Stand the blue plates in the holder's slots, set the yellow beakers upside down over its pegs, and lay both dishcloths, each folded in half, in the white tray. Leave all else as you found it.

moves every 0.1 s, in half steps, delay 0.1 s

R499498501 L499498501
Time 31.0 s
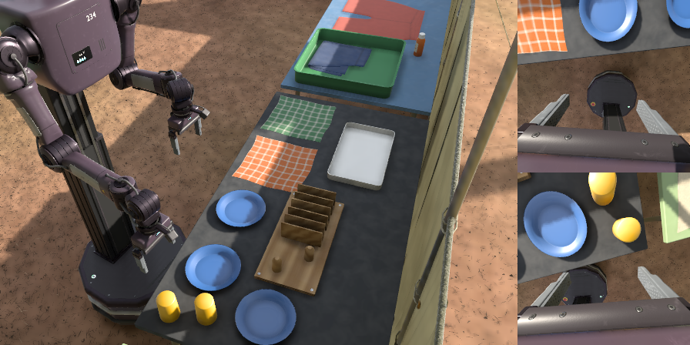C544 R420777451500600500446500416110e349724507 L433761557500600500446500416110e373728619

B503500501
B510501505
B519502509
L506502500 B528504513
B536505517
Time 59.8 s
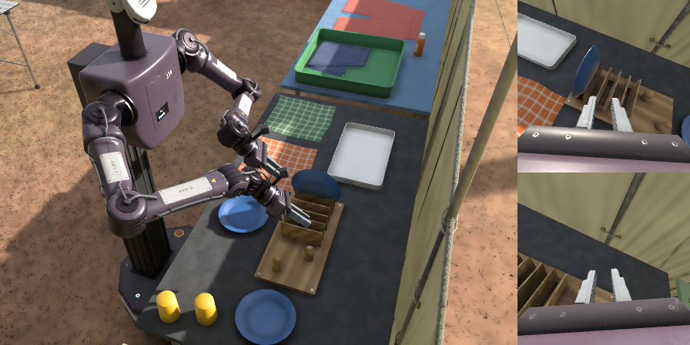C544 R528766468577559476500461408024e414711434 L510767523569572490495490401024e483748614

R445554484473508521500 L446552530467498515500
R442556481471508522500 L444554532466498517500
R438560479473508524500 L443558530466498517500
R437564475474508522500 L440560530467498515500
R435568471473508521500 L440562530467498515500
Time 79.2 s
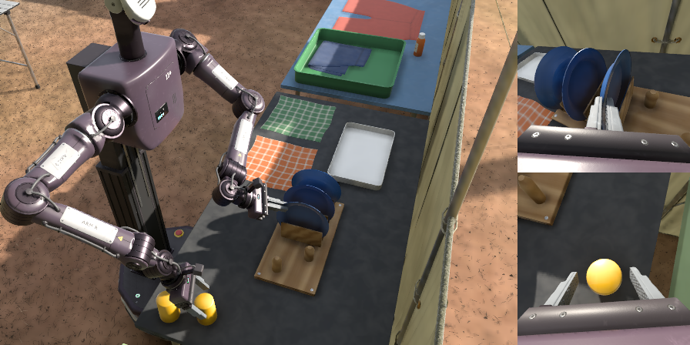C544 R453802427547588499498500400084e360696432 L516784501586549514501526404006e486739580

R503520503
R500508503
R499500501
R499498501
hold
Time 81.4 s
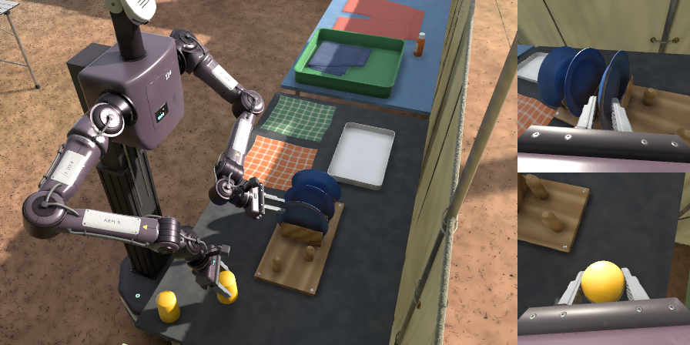C544 R473795438548588498497499400057e370705430 L513782500586549514501526403024e485739580

R574476559 L460508516494508511500
R577474559500498500500 L459524526491512517500
R576478560499496501500 L463542539488516520500
R574482562500494500500 L467552546487520521500
R567486557501494501500 L471554548488520517500
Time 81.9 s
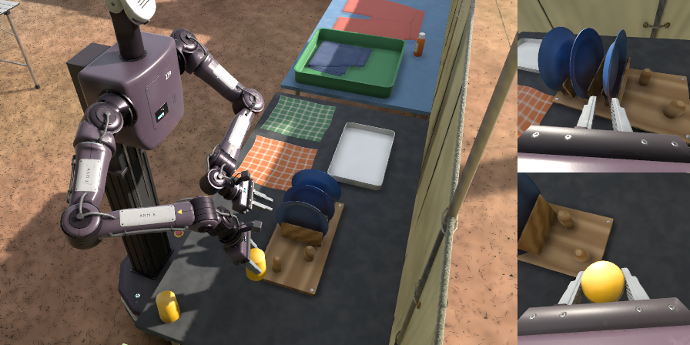C544 R495789452548588499499499400057e391716430 L502787505580560502489519402024e486743590

R555490547 L477546542490518513500
R538494536500496500500 L485534531494516508500
R522496523500496500500 L491522520497510506500
R511496511 L496510510499504501500
R501498504 L497502506
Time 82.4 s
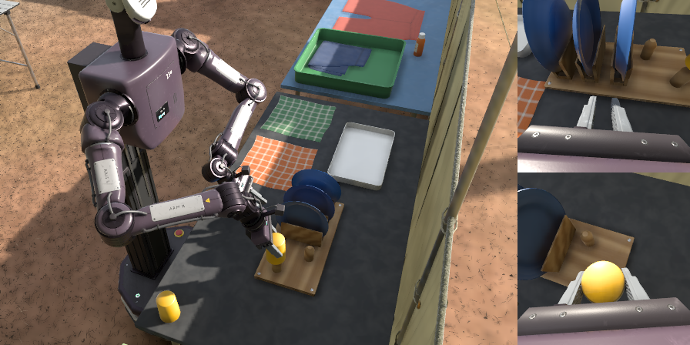C544 R508787463547588501503500400057e406721435 L498798515572568486473510404024e487744606

Re507492499
hold
hold
R499512504501500501500
R497528503500500503500
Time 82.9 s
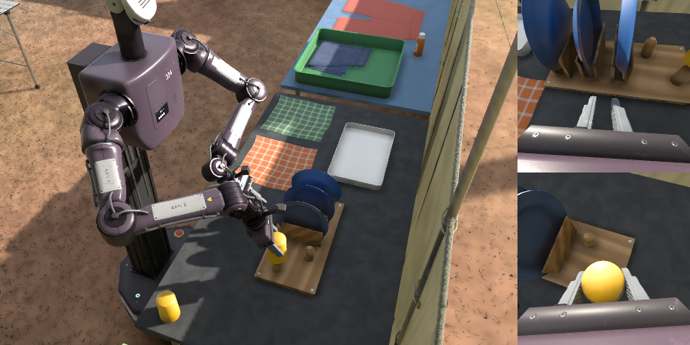C544 R509787464547588501503500400057e407720434 L497799515572568485472509405024e488743607

R497548503
R500562503
R499560501500500500500
R499546501
R497528503
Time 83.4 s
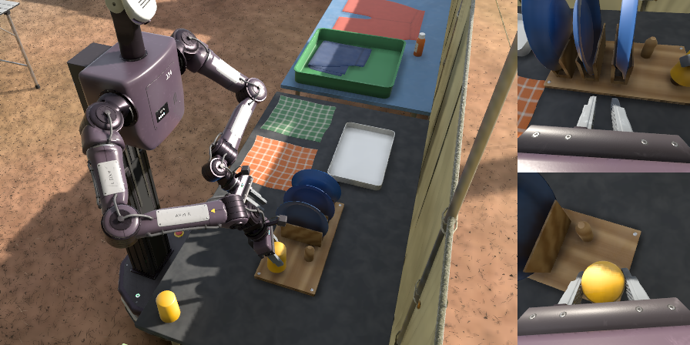C544 R509800464546589502504500400057e407725436 L497799515572568485472509405024e488744607

R497512503
R499502501
hold
hold
hold
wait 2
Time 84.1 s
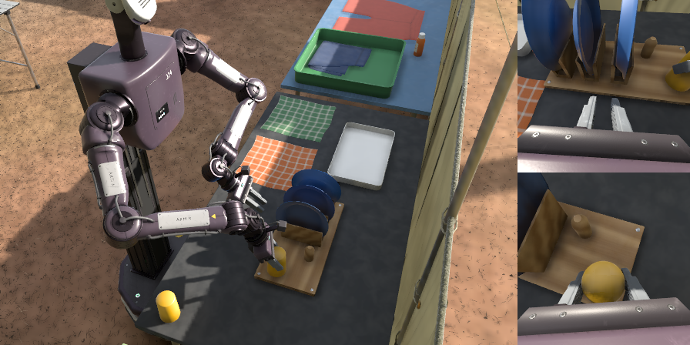C544 R509805464546589502504500400057e407726437 L497799515572568485472509405024e488744607

R500496503
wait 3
R497496503500500500527
R497494503
hold
R499494501
R497494503
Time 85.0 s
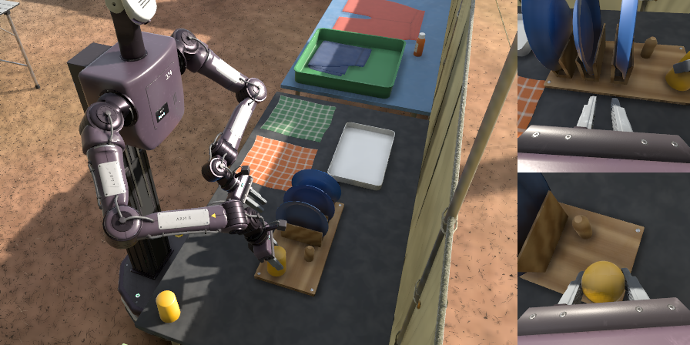C544 R509804464546589502504500400058e407726437 L497799515572568485472509405024e488744607

R497492503
R494484503
R492470500
R483456500
R472448497
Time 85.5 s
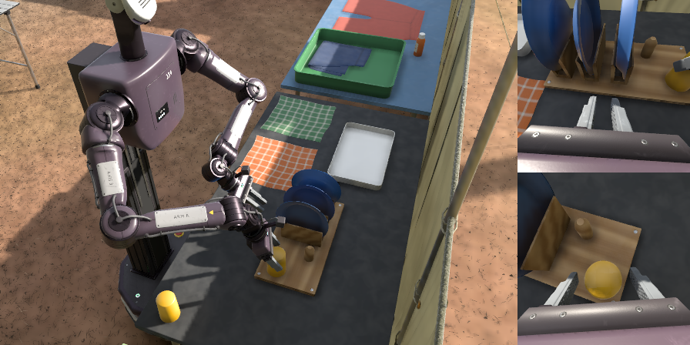C544 R507799464546589502503500400084e406725436 L497799515572568485472509405024e488744607

R453450490
R435458479500498500500
R420476472
R410492465500498500500 L499498501
R406498463500496500500
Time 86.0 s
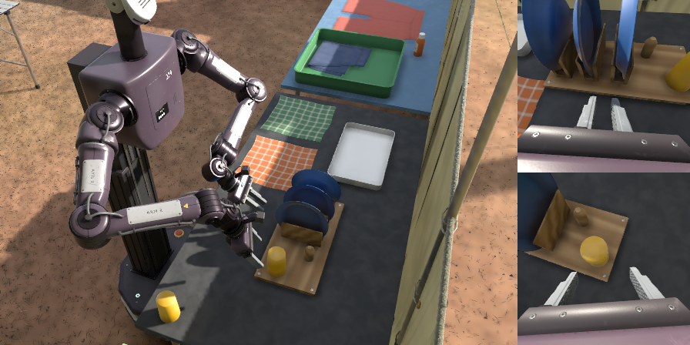C544 R493789459546589502504500400084e392717431 L497799515572568485472509405024e488743607

R406500463
R404502462500496500500
R403504463
R403504463499498499500
R404504462499496499500
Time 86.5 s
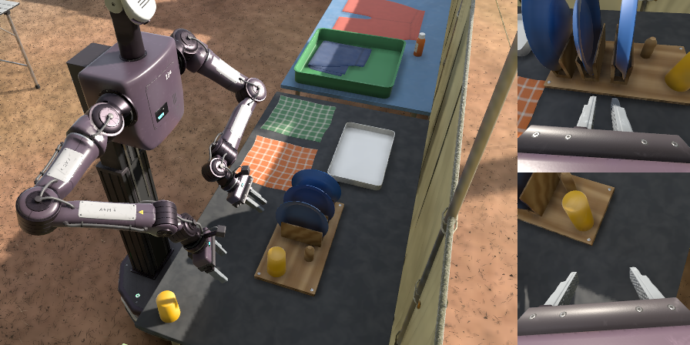C544 R464790447546589503507500400084e366702430 L497799515572568485472509405024e488744607

R406504461501496499500
R406506461501496499500e449436530
R406508461500496497500e456442532
R407506462500496497500e464450532
R413506465500494500500
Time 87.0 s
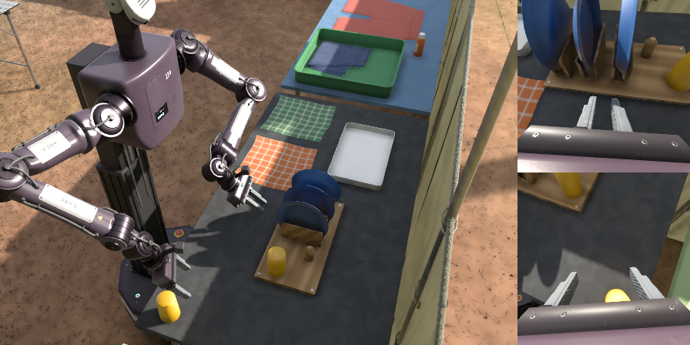C544 R438792436548588505511500401084e350682439 L497799515572568485472509405024e488744607

R427506468499494499500
R447506477500496497500
R465504487
R483500494500498500500
hold
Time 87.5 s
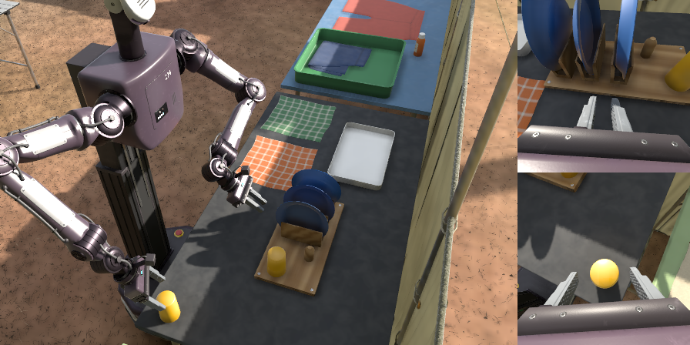C544 R423793429549587507515500401084e345674444 L497799515572568485472509405024e488744607

hold
hold
hold
R501508504
R503518506
R506532506
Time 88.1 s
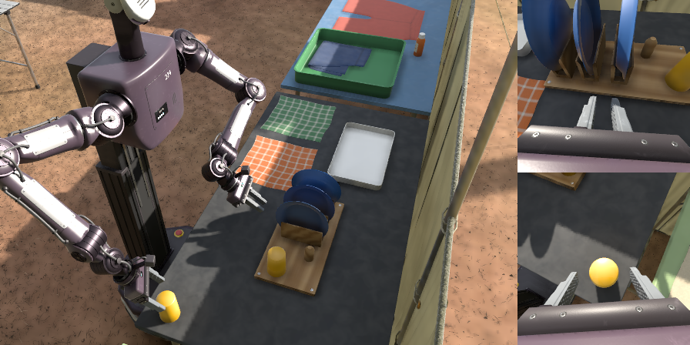C544 R423795429549587508515500401084e345674444 L497799515572568485472509405024e488744607

R510542504
R513546504
R511544506
R507534504
R503522503
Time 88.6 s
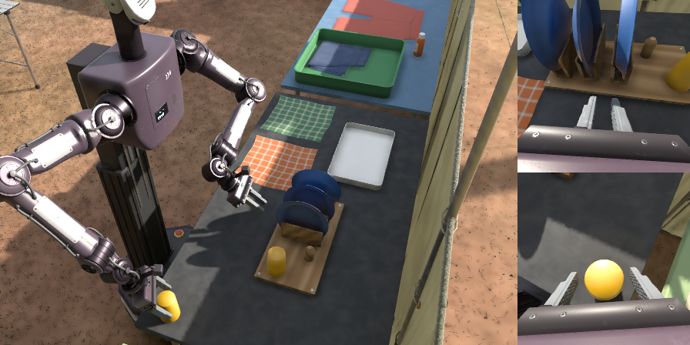C544 R426807430548587508515500401084e350683438 L497799515572568485472509405024e488744607

R501508501
R500502503
hold
hold
R499498501500502500460
R499496501500502500460
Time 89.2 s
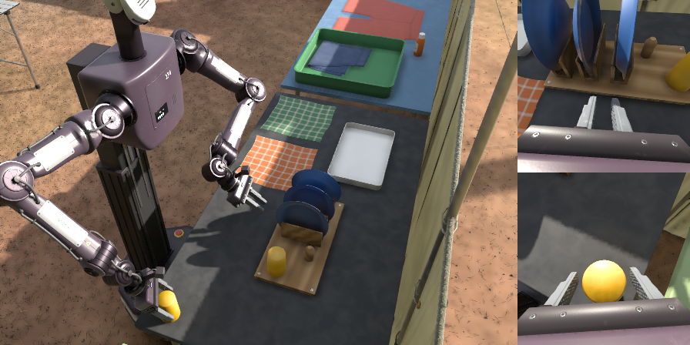C544 R427809430549587508515500401084e352685437 L497799515572568485472509405024e488744607

R499496501500500500460
hold
R500498503500500500460
R500498503500500500460
R499498504500500500490
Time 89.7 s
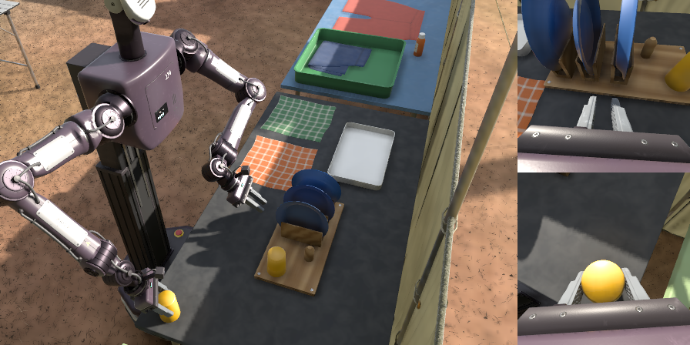C544 R427809430548587507515500401057e352685437 L497799515572568485472509405024e488744607

R500498503500500500490
R499498501499500499490
R500490503
R503478503
R515462507
R532452516
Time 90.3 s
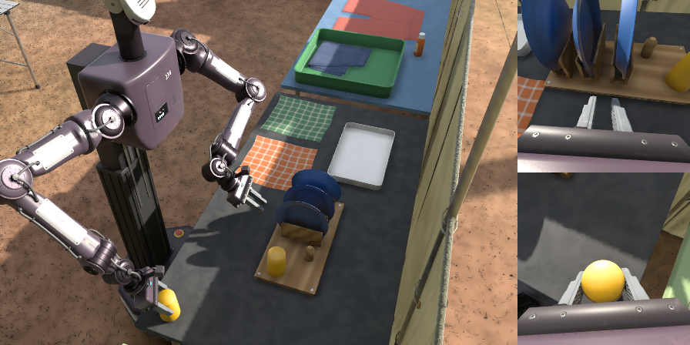C544 R427807430549587507515500401057e351684438 L497799515572568485472509405024e488744607

R553448523
R570450532
R583454536
R587458538500500497500
R591460539
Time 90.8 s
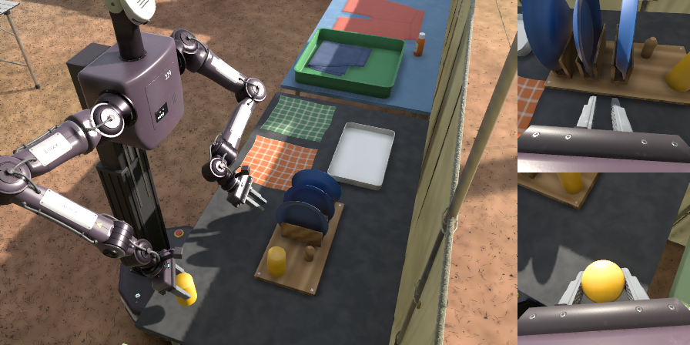C544 R443794436549587507515500401057e351685437 L497799515572568485472509405024e488744607

R591464539
R593468541
R593470541
R593472541
R593474541e591560487
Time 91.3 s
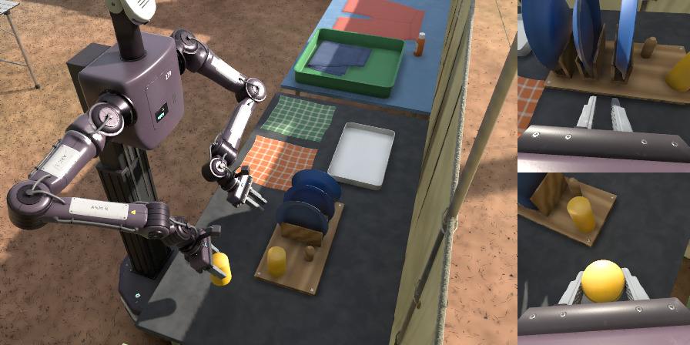C544 R469785447550586507515500401057e364699431 L497799515572568485472509405024e488744607

R594478542e599552493
R597482542e606546500
R596486544
R594488542
R596494541
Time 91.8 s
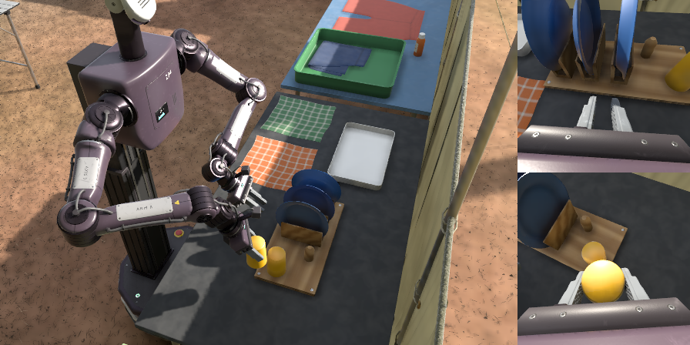C544 R493780456550587507515500401057e390713430 L497799515572568485472509405024e488744607

R596500541
R593506541499500501500
R590512541499498501500
R583520536
R570524532
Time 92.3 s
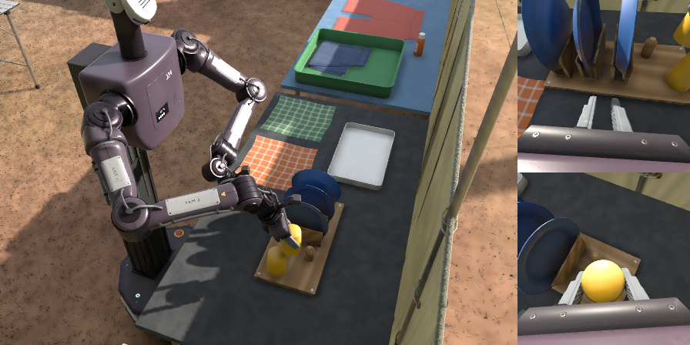C544 R520781467549587507515500401057e418720439 L497799515572568485472509405024e488743607

R551520523
R530514513500500500500
R511506506
hold
R497498500
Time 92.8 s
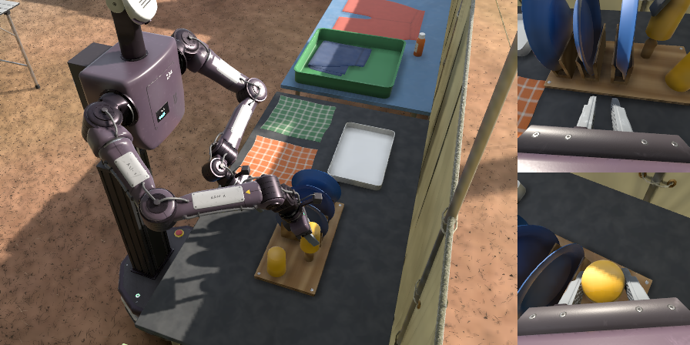C544 R535787473548587508516500401057e430722447 L497799515572568485472509405024e488743607

hold
hold
hold
R499506504
R497518506
R497534506
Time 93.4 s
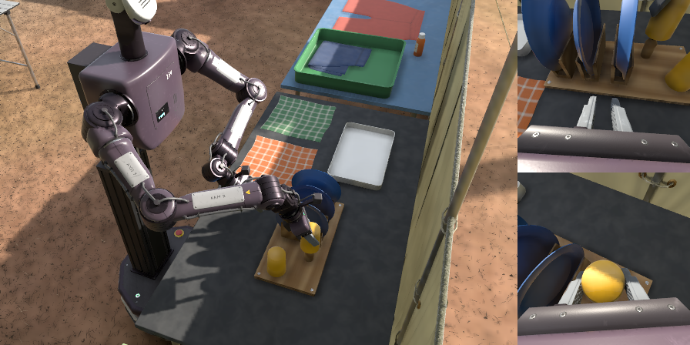C544 R535787473548587508516500401057e430722447 L497799515572568485472509405024e488743607

R499548504e506512511
R499554504
R497550503500500500500
R497540503
R499528501
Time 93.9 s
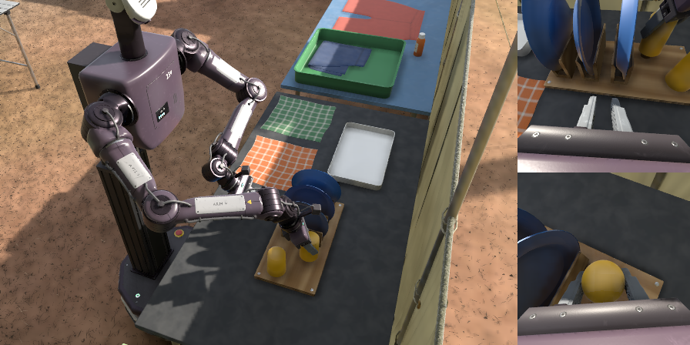C544 R535800474548587508516500401057e430726449 L497799515572568485472509405024e488743607

R496516501
R497506503
R499500501
hold
hold
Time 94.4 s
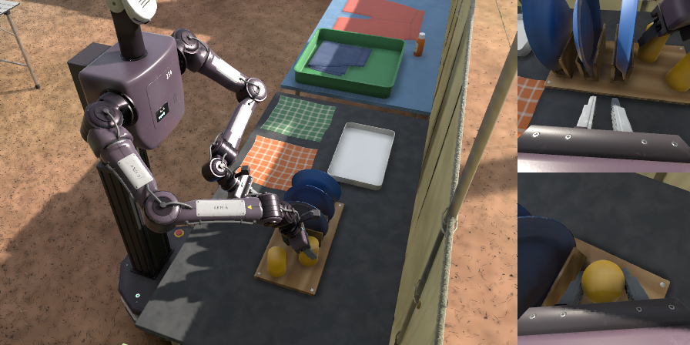C544 R535805474548587508516500401057e430728450 L497799515572568485472509405024e488743607

hold
hold
R497500500
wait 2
R499498501500500500528 L497498503499506501524
L496498504497512500500
R496496501 L494496506496518499500
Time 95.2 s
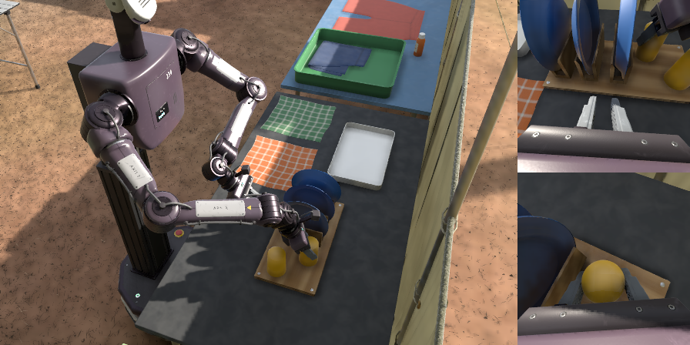C544 R535805474548587508516501401057e430728450 L497799516571569483469509405024e488743608

R496494501 L491494508496526499500
R497492503 L490494510496532499500
R497490503 L486494511496534499500
R496482501 L484494513496536499500e537428517
R492470500 L484496513499536499500e535422508
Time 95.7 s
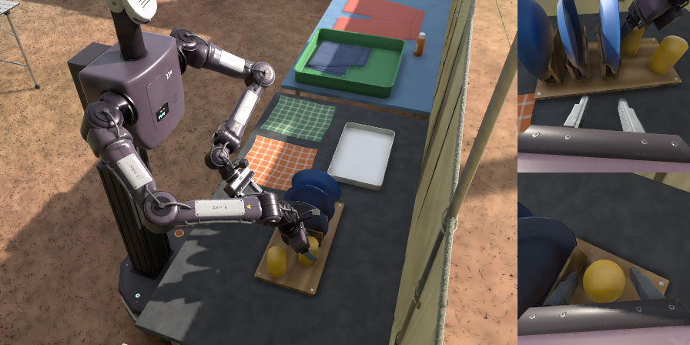C544 R534804474548587508516500401085e429728450 L494798518564566461444506417048e495731614

R486456497499498501500 L484496513503536497500e528426500
R480448497497494503500 L483498514504536496500e520436500
R472454500496488504500 L481500515507534496500e513448504
R465466501491480506500 L483500517510534496500e507460516
R456482501489474508500 L483500517511534494500e501476530
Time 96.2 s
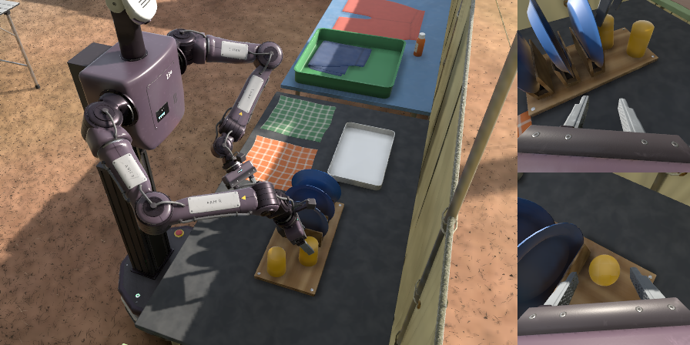C544 R529792473546589509523498403085e427723445 L490797521550566444420511441048e503711614

R449494502489470511500 L483502517513534496500e495490541
R438502505487468513500 L484502515516532496500e492498544
R428502506487468513500 L484502515518530496500e492500538
R418502507487468513500 L483504514520530497500e494500528
R411502509489468514500 L483504514521528499500e498492513
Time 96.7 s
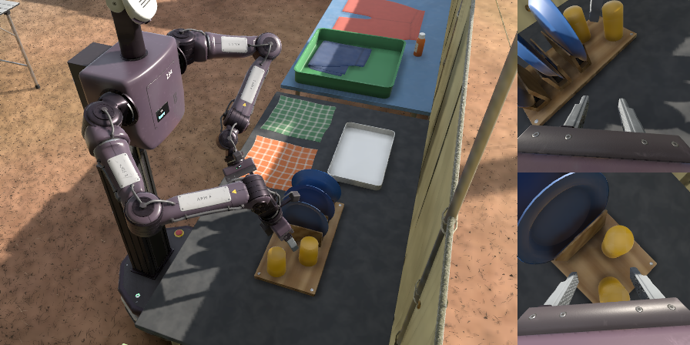C544 R513791474533594509550491414085e422719440 L486798525535573441407521471048e502708624

R404504507489468514500 L484504515524526499500e504484493
R399506509489468514500 L486506514525526500500e509478477
R395510513488468517500e475478483 L487506513527524502500
R395510513488468517500e483460483 L490504513527522502500
R395516513488468517500e485462484 L490504513530522502500
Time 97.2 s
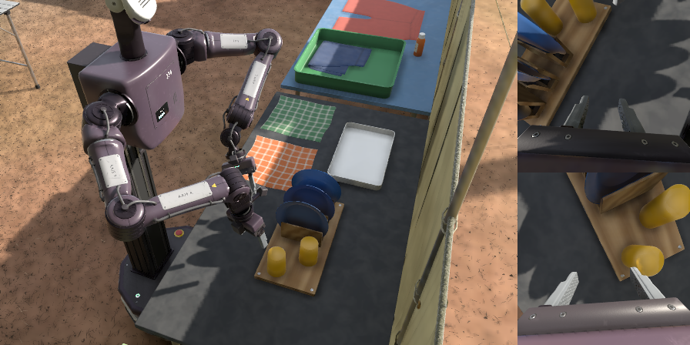C544 R486793477518598506576491435085e413715435 L483799529521586453403524500048e503703622

R397520514491470517500e486472489 L491502511531522503500
R406522513493472515500e490480493 L490502510531520506500
R419522512493474515500e499484496 L491502511530518507500
R442518509494480511500e506490500 L491502508531518509500
R463512508497488508500e506496500 L493502507531516509500
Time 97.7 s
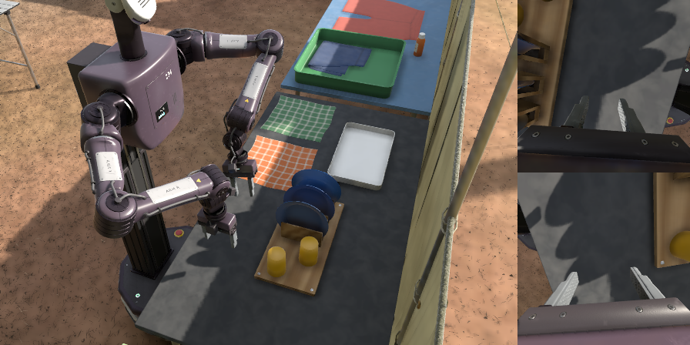C544 R461799480502600501591498458085e408707432 L480800531509597476404515525048e505698608

R482506504 L493500507528514509500
L496498507525512509500
L497498506520508506500
L496500504511506503500
hold
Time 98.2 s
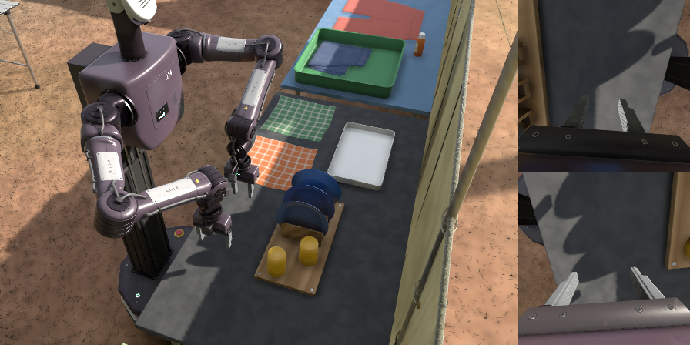C544 R457801480500600500592500461085e409707431 L479800532501600499407501538048e504695594

L499500504501500501500
hold
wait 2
L499498501
B500502500
B500509500
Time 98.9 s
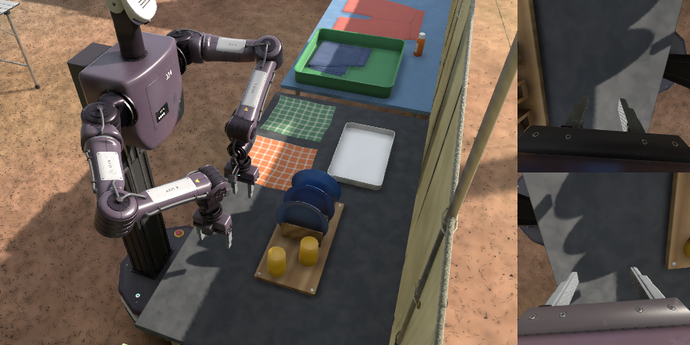C544 R458801480500600500592500461085e409707432 L479801533500600500408500538048e504695592

B501519500
B502529500
B502539500
B502547500
B503553500
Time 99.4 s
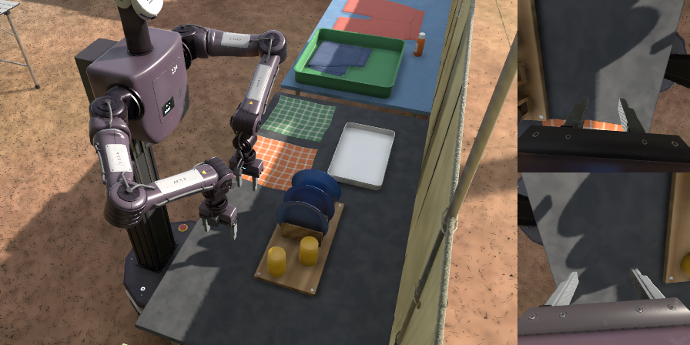C544 R463801491500600501592500461085e415707443 L484800543500600500408500538048e509695604

B503558500
B503563499
B504566499
B504567500
B503566500
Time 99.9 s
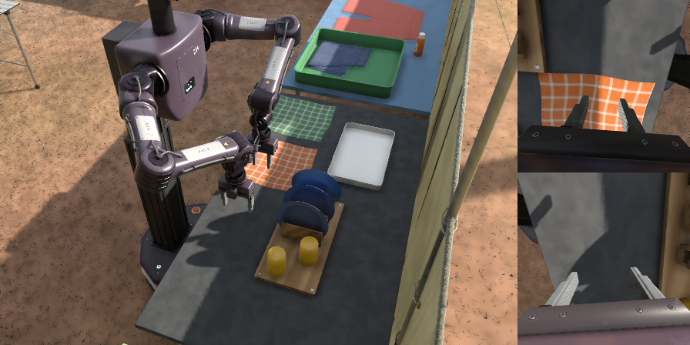C544 R477801521500600500592500461085e428707472 L499800573500600500408500538048e523695633

B503564500
B503561500
B503556500
B502550500
B502543500
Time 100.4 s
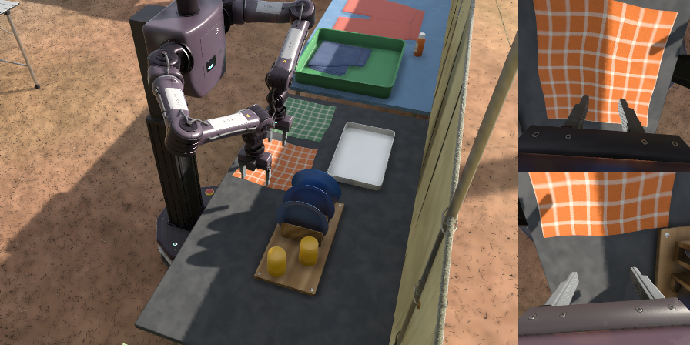C544 R492801552500600500592500461085e443707503 L514800605500600500408500538048e538695664

B502534500
B502524500
B501514500
B500506500
hold
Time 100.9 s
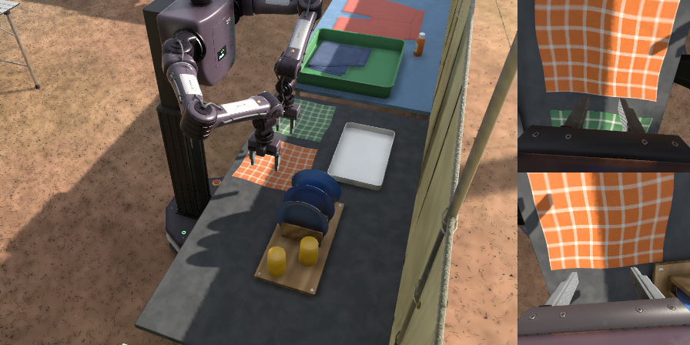C544 R500801568500600500592500461085e450707519 L521801620499600500408500538048e546695680

hold
hold
hold
R501500504500500500464
R499506504 L499506504
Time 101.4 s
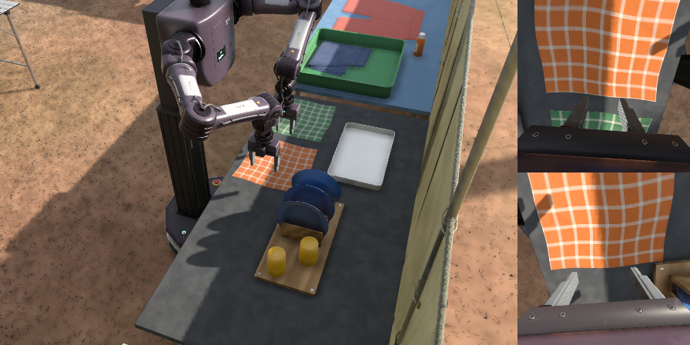C544 R499801567500600500592500461085e450707519 L521800620500600500408500538048e546695680

R497514503 L499516504
R499528504 L499530504
R503538506 L500540506
R504542507499498499500 L498544507
R501544507 L501544507
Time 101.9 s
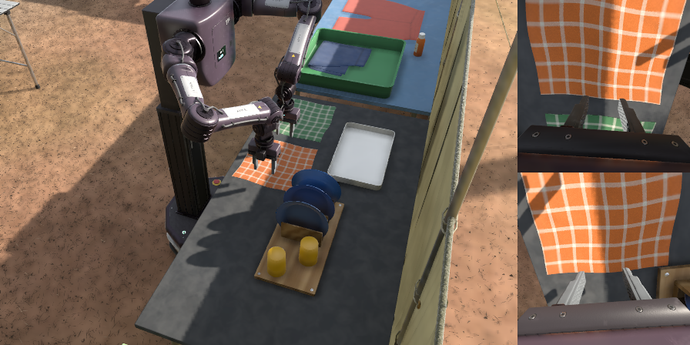C544 R499807568500600501592501461053e452710520 L521807621499600500408499538048e546699679

R498542507 L500544508499498499500
R500538506 L497540506
R501530504 L499532504
R500524503 L500524503500500500500e496512490
R500514503 L500514503e497504491
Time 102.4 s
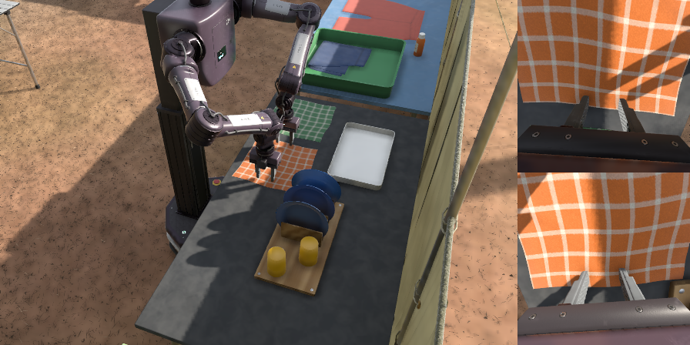C544 R500818569500600500593500462049e454715522 L521818622500600500407500538048e545707678

R497508503 L499508501
hold
hold
hold
R500504503500500500490 L499504504500500500490
R499504504500500500490 L500504506500500500490
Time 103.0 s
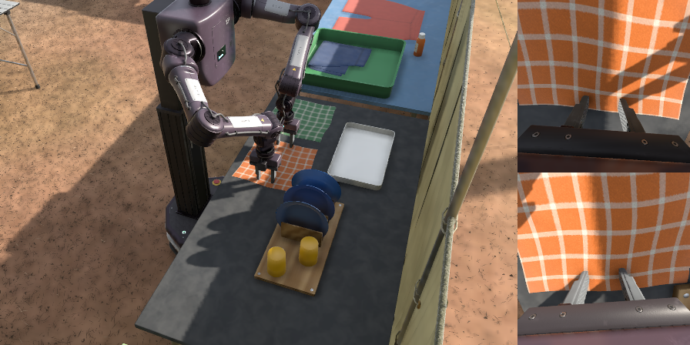C544 R500820569500600500593500462048e454716523 L521820622500600500407500538048e544707677

R500504506500500500490 L500504506500500500490
R501504507 L500504508
R501504507500500500490 L500504508500500500490
R501504507500500500490 L503504509500500500490
R501504507500500500490 L503504511500500500490
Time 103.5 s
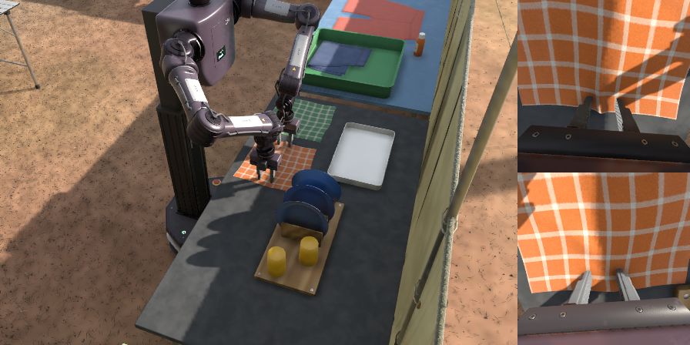C544 R500820570500600499593500462039e455717523 L521820622500600500407500538031e544707678

R501504510 L503504509500500500490
L503504509501500499490
R500504506501500499490 L501504507501500499490
R500504506501500499490 L501504507500500500491
R499504504500500500490 L500504506501500501495
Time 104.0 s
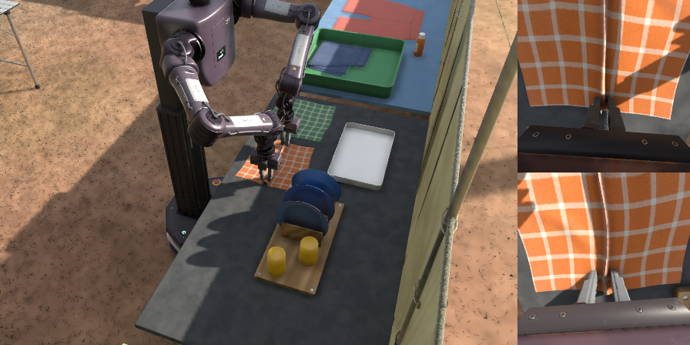C544 R501820571500600499593500462021e456717523 L522820623500600499407501538010e545707679

R500504503500500500490 L500504506501500501495
R500504503500500500494 L496504504500500500500
R500504503501500499494
hold
hold
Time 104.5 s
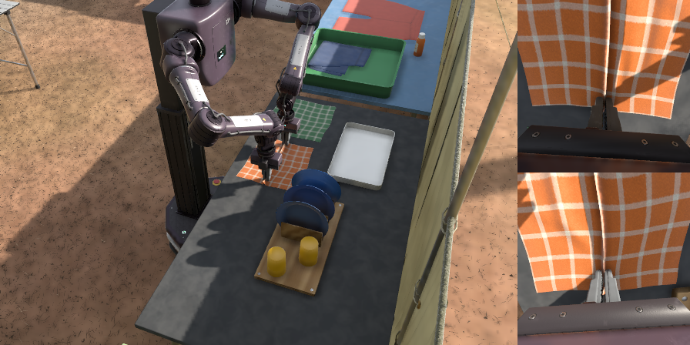C544 R501820571500600500593500462004e456717523 L522820623500600499407501538003e545707679

R496492504 L496492504
R496478501 L497478506501500501500
R501456501500500500495 L501456504
R507436504e503470492 L506438506
R515424507503500497500e506464494 L514426509500498497500
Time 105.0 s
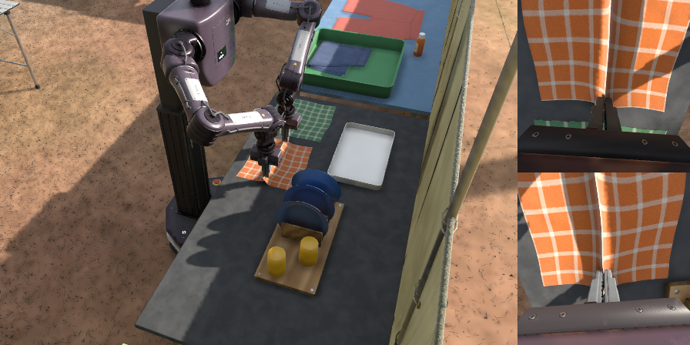C544 R501813571500600500593500463002e455715522 L522813623500600500407500538003e545704680

R527420510503498494500 L527422510
R537422512503498494500e516458499 L537422512500498497500e501444530
R544424513503500494500e524452502 L542424515499500496500
R551434515503500492500e527460507 L549434516499500496500
R559448518504500490500e527478510 L556448518499498496500
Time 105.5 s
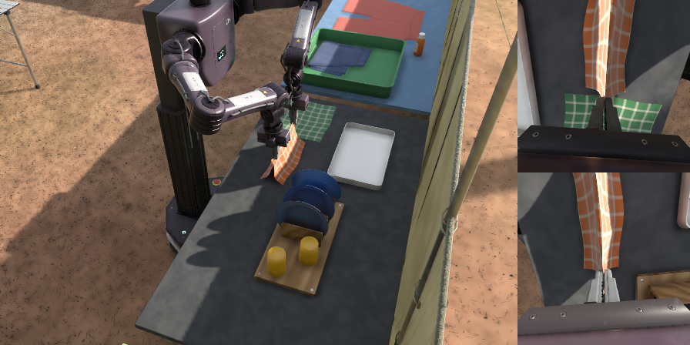C544 R511792573506600503593496463002e457703521 L532792626503600499407503537003e547690688

R569466519506500492500 L566466522497498494500
R578480522504500490500 L576482524499500493500
R583492525504500490500 L583494525499500493500
R586500525506500489500 L585500527499500493500
R586502525506500489500 L586502528499500493500
